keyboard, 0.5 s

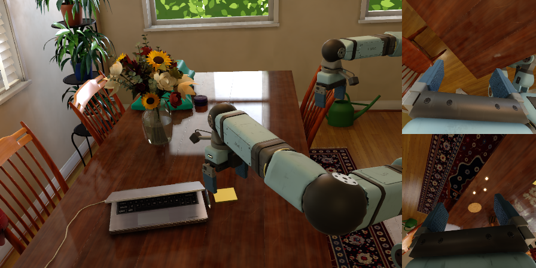R 415 566 1400, 0 100 0, -79 0 -61, 94. L 28 593 957, 0 100 0, 79 0 61, 94. Camera 1606, -3 43 90, 100 6 0

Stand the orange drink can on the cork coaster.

R> f40 L> f41
